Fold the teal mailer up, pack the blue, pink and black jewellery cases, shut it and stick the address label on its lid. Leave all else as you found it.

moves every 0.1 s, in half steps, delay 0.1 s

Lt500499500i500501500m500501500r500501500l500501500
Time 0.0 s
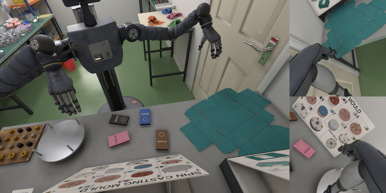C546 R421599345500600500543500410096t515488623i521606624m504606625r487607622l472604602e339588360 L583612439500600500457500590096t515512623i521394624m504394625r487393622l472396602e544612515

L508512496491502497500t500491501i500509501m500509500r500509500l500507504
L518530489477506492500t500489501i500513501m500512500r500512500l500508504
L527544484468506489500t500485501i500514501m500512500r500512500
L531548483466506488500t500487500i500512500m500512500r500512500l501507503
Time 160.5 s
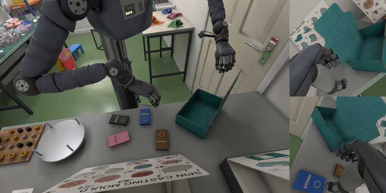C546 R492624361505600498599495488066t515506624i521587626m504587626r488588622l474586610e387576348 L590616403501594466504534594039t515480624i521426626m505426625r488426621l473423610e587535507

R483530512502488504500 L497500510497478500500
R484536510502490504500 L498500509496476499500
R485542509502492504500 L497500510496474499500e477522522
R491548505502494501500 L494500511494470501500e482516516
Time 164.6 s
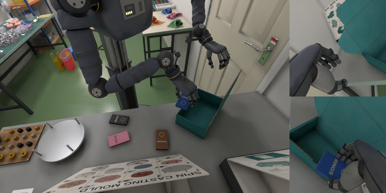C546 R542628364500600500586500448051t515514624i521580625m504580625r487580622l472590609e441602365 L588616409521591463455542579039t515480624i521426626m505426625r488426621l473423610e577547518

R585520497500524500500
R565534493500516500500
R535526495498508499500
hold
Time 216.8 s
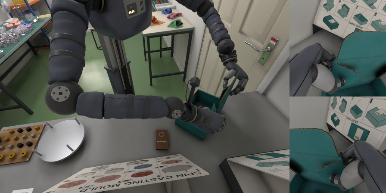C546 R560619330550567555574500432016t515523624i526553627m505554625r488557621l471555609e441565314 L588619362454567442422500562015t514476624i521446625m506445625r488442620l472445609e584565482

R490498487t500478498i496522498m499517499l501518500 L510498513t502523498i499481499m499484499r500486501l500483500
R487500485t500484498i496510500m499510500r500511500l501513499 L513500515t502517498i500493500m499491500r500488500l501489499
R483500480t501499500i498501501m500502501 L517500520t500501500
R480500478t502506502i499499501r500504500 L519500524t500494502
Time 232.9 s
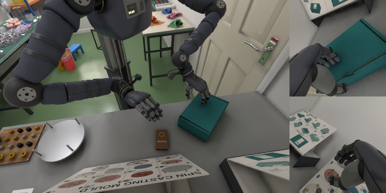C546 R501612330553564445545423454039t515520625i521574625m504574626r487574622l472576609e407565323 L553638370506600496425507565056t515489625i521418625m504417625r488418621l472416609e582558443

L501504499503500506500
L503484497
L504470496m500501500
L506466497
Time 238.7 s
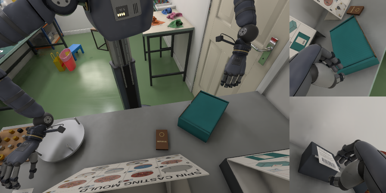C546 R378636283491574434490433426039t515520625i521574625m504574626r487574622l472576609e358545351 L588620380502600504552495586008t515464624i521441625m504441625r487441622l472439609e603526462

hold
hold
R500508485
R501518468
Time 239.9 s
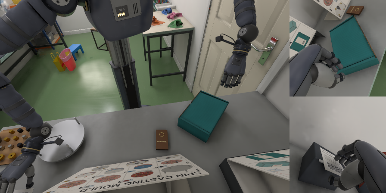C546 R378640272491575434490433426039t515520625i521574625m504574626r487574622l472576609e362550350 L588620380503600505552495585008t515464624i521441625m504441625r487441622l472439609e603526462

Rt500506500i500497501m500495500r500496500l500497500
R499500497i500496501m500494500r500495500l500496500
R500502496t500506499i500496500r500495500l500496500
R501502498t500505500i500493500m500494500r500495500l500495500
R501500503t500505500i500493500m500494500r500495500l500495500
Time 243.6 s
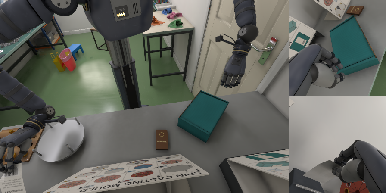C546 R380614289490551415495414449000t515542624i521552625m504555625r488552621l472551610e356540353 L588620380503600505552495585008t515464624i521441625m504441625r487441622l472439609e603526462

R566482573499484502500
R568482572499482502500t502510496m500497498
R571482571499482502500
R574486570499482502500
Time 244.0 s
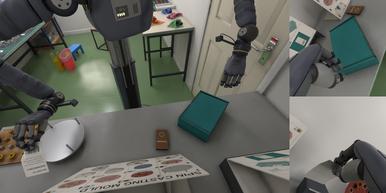C546 R394609304499550414501414450000t515542624i521552625m504555625r488552621l472551610e355538354 L588620380503600505552495585008t515464624i521441625m504441625r487441622l472439609e603526462

R579488564500482500500
R585490554502484501500e512534497
R594496540501484503500
R599498529499484502500
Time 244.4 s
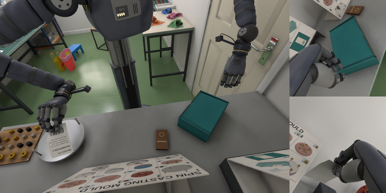C546 R412606319509551414509414450000t515542623i521552625m504555624r488552621l472551610e356544354 L588620380503600504552495585008t515464624i521441625m504441625r487441622l472439609e603526462

R599502523500486500500
R601502519500486500500
R601502519500486500500
R599500518500486500500
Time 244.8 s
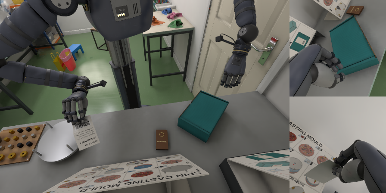C546 R435606324517551416515414451000t515542623i521552625m504555624r488552621l472551610e361556354 L588620380503600505552495585008t515464624i521441625m504441625r487441622l472439609e603526462

R599500518500486500500e548556491
R601502519502488501500e553556489
R601502519501488503500e555556494
R598500520499486502500e559554496
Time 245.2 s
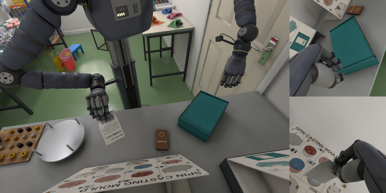C546 R457606328525551418520414452000t515542623i521552625m504555624r488552621l472551610e372570353 L588620380503600504552495585008t515464624i521441625m504441625r487441622l472439609e603526462

R598502520500486500500e561550497
R599502518502486501500e567546497
R599500518502486501500e569540498
R600500521500488500500e572538500
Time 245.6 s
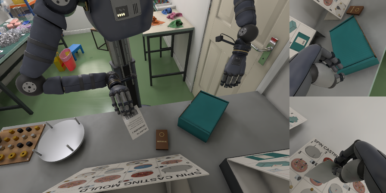C546 R480607333532552421525415455000t515542623i521552625m504555624r488552621l472551610e386581352 L588620380503600504552495585008t515464624i521441625m504441625r487441622l472439609e603526462

R599504525500488500500e575536503
R597506528502488501500e575532505
R595506532501488503500e577530508
R594508535499488502500e578528513
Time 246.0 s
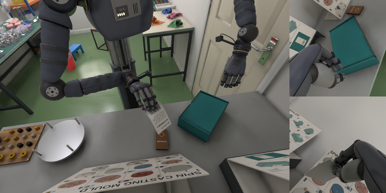C546 R503607338539552424530415457000t515542623i521552625m504555624r488552621l472551610e403590353 L588620380503600505552495585008t515464624i521441625m504441625r487441622l472439609e603526462

R593508537500488500500t502509497e578524517
R592510539502488501500e579518520
R593510542502488501500e580514523
R593510542500490500500e579510524
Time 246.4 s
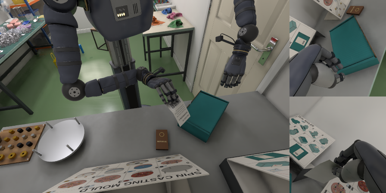C546 R524610346545553428534415460000t515542624i521552625m504555624r488552621l472551610e421595357 L588620380503600504552495585008t515464624i521441625m504441625r487441622l472439609e603526462

R592510539500490500500e578506526
R592510539502488501500e577502528
R590512538501488503500e575498527
R584516533501490503500e573494528
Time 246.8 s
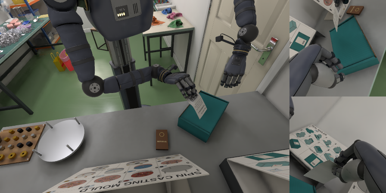C546 R545612355550553431538415462000t515542624i521552625m504555624r488552621l472551610e439597363 L588620380503600504552495585008t515464624i521441625m504441625r487441622l472439609e603526462

R565530516
R543540497500496500500
R520528494
hold
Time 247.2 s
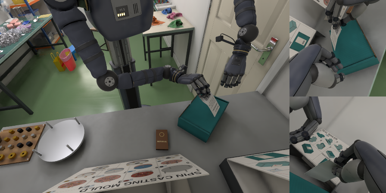C546 R560618359553553434540416464000t515542624i521552625m504555624r488552621l472551610e452595368 L588620380503600504552495585008t515464624i521441625m504441625r487441622l472439609e603526462

R498500499
hold
R498502499
R497512503
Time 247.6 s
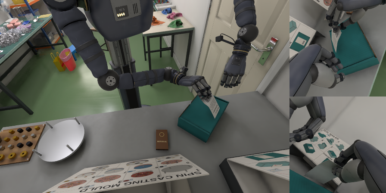C546 R561619359553553434540416465000t515542624i521552625m504555624r488552621l472551610e453595369 L588620380503600504552495585008t515464624i521441625m504441625r487441622l472439609e603526462

R493522506 L498500495
R489528510 L485506476
R486532511502500501500 L472514455
R486532511505500504500 L466516443
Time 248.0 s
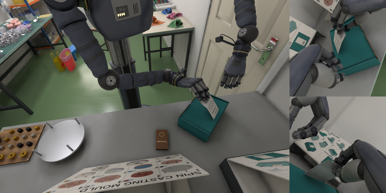C546 R560624360553553434541416465000t515542624i521552625m504555624r488552621l472551610e452596370 L587621378503600504552495586008t515464624i521441625m504441625r487441622l472439609e604527459

R487528509506500507500 L465516441
R488524508510500511500 L466516443
R493520506515500515500 L466516448
R497516503519500522500 L467516452
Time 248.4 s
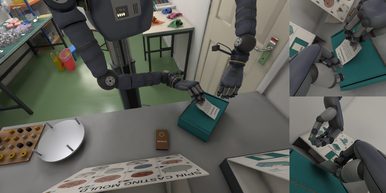C546 R557630363550559437545420460000t515542624i521552625m504555624r488552621l472551610e450597372 L580625365503600505552494585008t515464624i521441625m504441625r487441622l472439609e604529445

R501512498522500525500e497498492 L469518456
R504504495523500526500e506494487 L471520463
R508498493525500527500e513488480 L473520468e489516462
R510496492525500527500e524482471 L476522471
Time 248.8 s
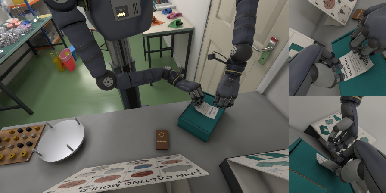C546 R556634363538577448558437449000t515542624i521552625m504555624r488552621l472551610e449597371 L572629355503600505552495585008t515464624i521441625m504441625r487441622l472439609e601531433

R510496493522500525500e527478470 L477522472
R506496496512500516500e519484482 L486520483
L495518496
R499500502502500501500 L499518502
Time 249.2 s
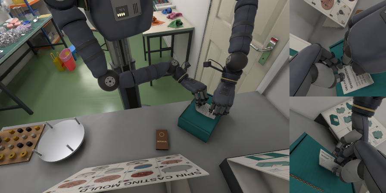C546 R558633362523589460567456441000t515541624i521551625m504555624r488552621l472551610e454593366 L568634350503600505552494585008t515464624i521441625m504441625r487441622l472439609e599534426

L499516502
L500516500
L500518500
hold
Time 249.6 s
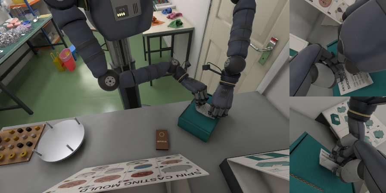C546 R557633362523589461567457440000t515541624i521552625m504555624r488552621l472551610e454593366 L568638350503600505552495585008t515464625i521441625m504442625r487441622l472439609e598537425

L501508503
hold
R501500498 Lm500498501
hold
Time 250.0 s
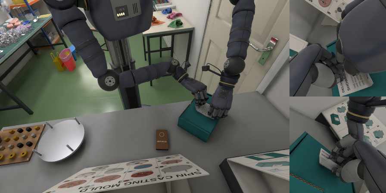C546 R557633362523589461567456440000t515541624i521552625m504554624r488552621l472551610e454593366 L568638349503600504552495585006t515464624i521443625m504443625r487441622l472439609e598538425

Li501497501m500497501
hold
R502500496
Li500496502m500497502
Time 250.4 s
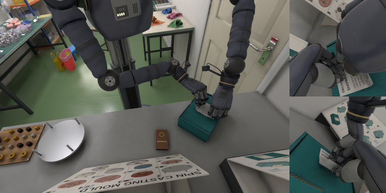C546 R557633362523589461567456440000t515541624i521552625m504554624r488552621l472551610e454593366 L568638349503600504552495586007t515465625i521443625m504443625r487441622l472439609e598538425

hold
hold
Li500495501
Rt501505498i499495498m500498499
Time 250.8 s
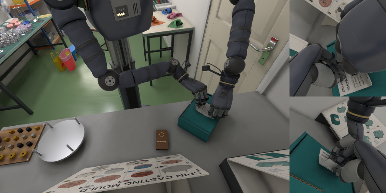C546 R557633362523589461567456440000t515541624i521552625m504554624r488552621l472551610e454593366 L568638350503600504552495586007t515465625i521443626m504442625r487441622l472439609e598538425

Rt499500500i500499500m500499500
Rt500498500i500502500m500502500r500502500l500502500 Lm500497502
Rt500497500i500503500m500503500r500503500l500503500 Li500495501
Rt500496500i500505500m500505500r500505500l500505500
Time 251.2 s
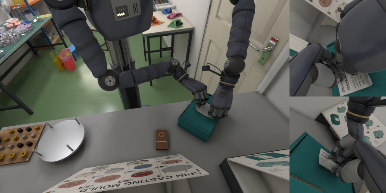C546 R557633362523589461567456440000t515540624i521552626m504555624r488553621l472551610e454593366 L568638349503600504552495586007t515465625i521442625m504442625r487441622l472439609e598538425

Rt500491500i500511500m500509501r500509500l499511500
Rt499483500i500515500m500513501r500513501l500515500
Rt499483500m500509501l500513500 Lm500496502
Rt499485500m500505501r500508501l500508500
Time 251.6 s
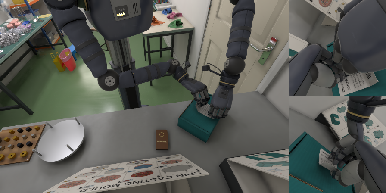C546 R557633362523589461567456440017t515532624i521562625m504564625r488562621l471562610e454593366 L568638349503600504552495585008t515465625i521442625m504442625r487441622l472439609e598538425

Rt500490500l501506500
Rt500500501m500501500
Rt500505501 Li501496502
R500498500t500507500
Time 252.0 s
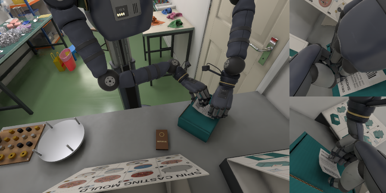C546 R557633362523589461567456440037t515517624i521569625m504569626r488570622l472572610e454593366 L568638349503600504552495585008t515465625i521441625m504442625r487441622l472439609e598538425

R500496500
R495496502
R487494509 Li501495501m500496501
R482492516
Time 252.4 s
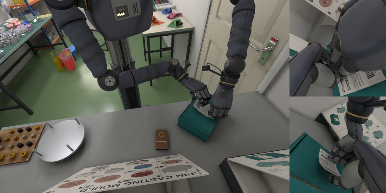C546 R557633362523589461567456440031t515524624i521569625m504570625r488570622l473572610e454593365 L568638349503600504552495586008t515465625i521442626m504442626r487441622l472439609e598538425

R481490518
R475486517498500499500 Li500495501
R468480517499498497500 Lm499497502
R466482498504492500500e465498471
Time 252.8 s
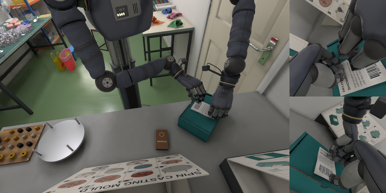C546 R552630366524589461567456441031t515524624i521569625m504570625r488570622l473572610e450595366 L568638349503600504552495586009t515465625i521441626m504441625r487441622l472439609e598538425

R468492464513484506500e457486444 Li500496501
R473500438521480512500e453476429 Lm500498501
R476502432523478512500
R477500435523478512500
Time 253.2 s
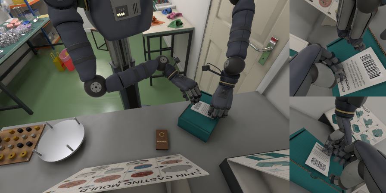C546 R545628361524593471575464444031t515524624i521569625m504570625r488570622l473572610e441593355 L568638349503600504552495586009t515465625i521441626m504441625r487441622l472439609e598538425

R476500437523478512500 Li500497501
R483498451517484510500
R494498475
R498500495502498501500 Lm500498502
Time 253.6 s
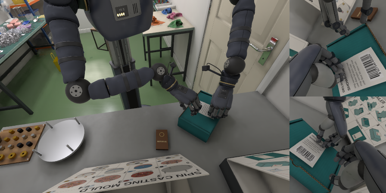C546 R540628348518598489585478452031t515524624i521569625m504570625r488570622l473572610e432585342 L568638349503600504552495586008t515464625i521441625m504441625r487441622l472439609e598538425

hold
hold
R503502499 Lm500498501
R504504495501500503500
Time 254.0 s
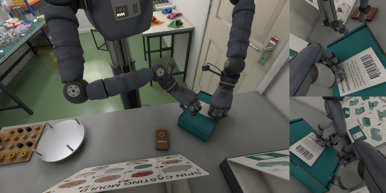C546 R539628348518598490586479453031t515524624i521569625m504570625r488570622l473572610e432584341 L568638349503600504552496586008t515465625i521441626m504441625r487441622l472439609e598538425

R515516487506492511500
R527526475509484519500
R532530468511482525500
R530530472510484522500e554462478 Li500498500
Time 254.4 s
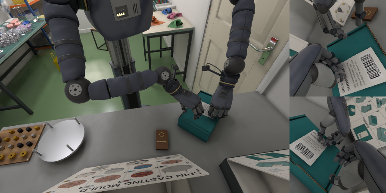C546 R542631345511599494590488457031t515524624i521569625m504570625r488570622l473572610e436581339 L568638349503600504552495586008t515465625i521441626m504441625r487441622l472439609e598538425

R519526482508492512500
R506524492502498505500
R501522498
R500520500500500500500 L499510506i500498501
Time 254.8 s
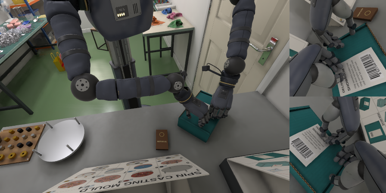C546 R546637341500600500593500464031t515524624i521569625m504570625r488570622l473572610e444576337 L568638349503600504552495585008t515465625i521441625m504441625r487441622l472439609e598538425

R500514500 L491510516
L478512525m500498502
Ri500502501 L471512531e502498505
L470512533i501499501e504508515
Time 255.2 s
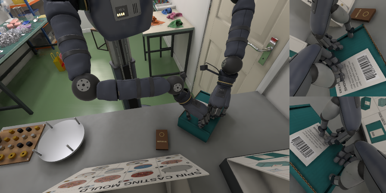C546 R546638341501600500593499464029t515524624i521568625m504569625r488570622l473572610e444577337 L566638351503600503551496586008t515465625i521441625m504441625r487441622l472439609e598536425

R497512501501500503500i500503501 L470514533m500499501e504518521
Ri501503501m500502501 L470516533e504516521
Ri501504501 L472516533m500498501
L472516533
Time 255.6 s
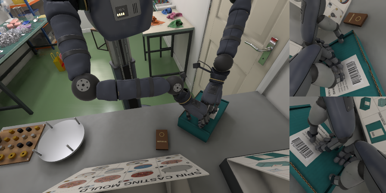C546 R546638341501600500593499464029t515524624i520568625m504569625r488570622l473572610e444577337 L559638357503600503551496586007t515465625i521442626m504442625r487441622l472439609e599538429

R498512499 L472516533
Ri501504501 L473516532i500497501m500497501
Ri501505501 L483516523
Li500496501
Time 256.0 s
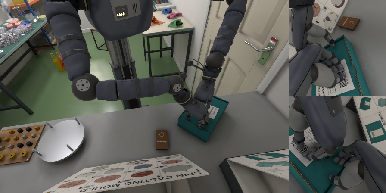C546 R546638341501600500593499464030t515524624i521568625m504569625r488570622l473572610e444577337 L553638362503600503552496586007t515465625i521443625m504442625r487441622l472439609e600542434

hold
Li501495501
R498510499t500495500i501511501m500507501r500505500l500504500 L501512507t500504500i501491501m500493502r500496500l500496500
R498496499t500487500i501521500m500516501r500512500l500510500 L500494509t500512500i501481500m500483501r500488500l500491500
R498478499t500484500i501527499m500522500r500516500l500515500 L503474512t500517500i500476499m501481500r500488500l500484500
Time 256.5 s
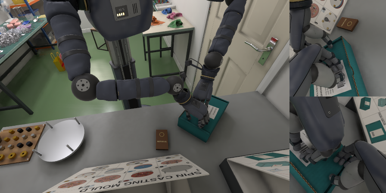C546 R546638341501600500593499464031t515523624i521569625m504570625r488571622l473573610e444577337 L552639363503600503552496586008t515465625i521442625m504441625r487441622l472438609e600543435

R492460494498500499500i500518498 L516456523i500484499m501482499r500490500
R475452491498502495500i499502500m500504499l500506499 L527446543i500496500m500494499r500492500l501491500
R452454485496504489500i499494501m500497500 L536446562i500503501m499500500
R434458477492506483500i499493501l500502499e414494481 L540448573m499504500
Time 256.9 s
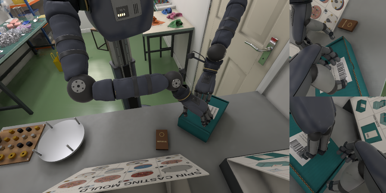C546 R544631340502600499593498464069t515508624i522593624m504590625r488586622l473588610e440575334 L556630369503600504552495586046t515481625i521420625m505420625r487427622l472423609e602536443

R426460474491508481500i500496500 L543452574e502466604
R425460471493506481500l499504499 L546452573
R425462471493506481500 L546452573
R433464474492506483500l499504499 L541456569
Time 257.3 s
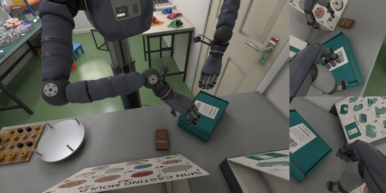C546 R529622334515599493590483460064t515507624i521586625m504586625r488586622l473587610e420574331 L566619385503600504552495586043t515482625i521424626m504424625r487424622l473421610e603528466

R458478486496504489500l499502499 L524474544
R486494496
Rl500499500
L502502495
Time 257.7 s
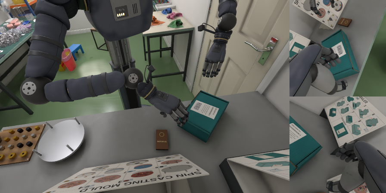C546 R519616331524596489587474458064t515507624i521586625m504586625r488586622l472590609e407573332 L571612395503600504552495585043t515482625i521424626m504424625r487424622l473421610e599526480

hold
hold
R497498503 L498498504
R497500503
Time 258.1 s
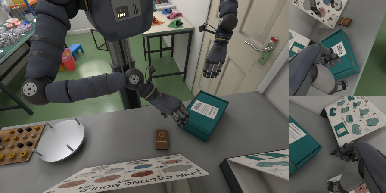C546 R520617331523597489587474458064t515507624i521586625m504586625r488586622l472589609e407573332 L571613395503600504552495585043t515482625i521424626m504424625r487424622l473421610e599526480

hold
hold
hold
hold
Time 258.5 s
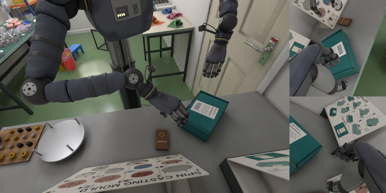C546 R519617331523597489587474458064t515507624i521586625m504586625r488586622l472589609e407573333 L571613395503600505552495585043t515482625i521424626m504424625r487424622l473421610e599526480

hold
hold
hold
hold
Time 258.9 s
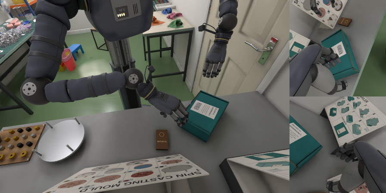C546 R519617331523597489587474458064t515507624i521586625m504586625r488586622l472589609e407573333 L571613395503600504552495585043t515482625i521424626m504424625r487424622l473421610e599526480

hold
hold
hold
hold
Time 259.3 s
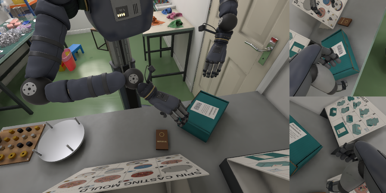C546 R519617331523597489587474458064t515507624i521586625m504586625r488586622l472589609e407573333 L571613395503600504552495585043t515482625i521424626m504424625r487424622l473421610e599526480

done
